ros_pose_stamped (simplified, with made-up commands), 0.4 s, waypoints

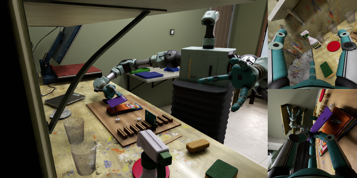R 451 -342 86, 24 97 -6, -27 0 -96, 0, tips 0 -9 146, 6 5 146, -5 4 146. L 541 197 287, 91 -40 -8, -41 -90 -16, 142, tips 0 82 147, 71 -41 147, -71 -41 147. Base. Camera 1116 298 445, -74 -59 -32, -62 78 -1
right_pose: {position: {x: 0.4515, y: -0.3423, z: 0.0864}, orientation: {x: -0.706, y: 0.184, z: 0.009, w: 0.684}}
right_gripper: {position: 0.0000}
right_thumb: {thumb_x: 0.0000, thumb_y: -0.0088, thumb_z: 0.1463}
right_index: {index_x: 0.0058, index_y: 0.0046, index_z: 0.1456}
right_middle: {middle_x: -0.0054, middle_y: 0.0043, middle_z: 0.1461}
left_pose: {position: {x: 0.5410, y: 0.1970, z: 0.2872}, orientation: {x: 0.707, y: -0.207, z: 0.671, w: 0.086}}
left_gripper: {position: 0.1421}
left_thumb: {thumb_x: 0.0000, thumb_y: 0.0820, thumb_z: 0.1466}
left_index: {index_x: 0.0711, index_y: -0.0411, index_z: 0.1465}
left_middle: {middle_x: -0.0711, middle_y: -0.0410, middle_z: 0.1465}
base: {forward: 0.0000, left: 0.0000, turn_left: 0.000}

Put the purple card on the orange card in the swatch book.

right_pose: {position: {x: 0.4542, y: -0.3412, z: 0.0799}, orientation: {x: -0.691, y: 0.175, z: -0.007, w: 0.701}}
right_thumb: {thumb_x: 0.0000, thumb_y: 0.0050, thumb_z: 0.1385}
right_index: {index_x: -0.0089, index_y: -0.0047, index_z: 0.1349}
right_middle: {middle_x: 0.0101, middle_y: -0.0055, middle_z: 0.1345}
left_pose: {position: {x: 0.5409, y: 0.1978, z: 0.2872}, orientation: {x: 0.706, y: -0.207, z: 0.672, w: 0.086}}
base: {forward: 0.0004, left: 0.0004, turn_left: 0.000}
